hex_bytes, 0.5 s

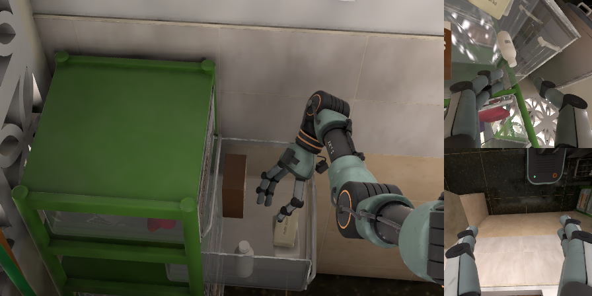R 879 896 595, 0 100 0, -100 0 9, 126, tips 0 -75 146, 12 74 147, -12 74 147. L 94 1279 774, -46 70 -55, 45 -35 -82, 48, tips 0 33 145, 12 -32 147, -12 -32 146. Camera 1476, -1 81 59, 100 1 0

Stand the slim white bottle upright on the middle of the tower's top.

8008008008008008000008008008008008008008008008007637B495A7589F23D99E3800800800800800800800800800
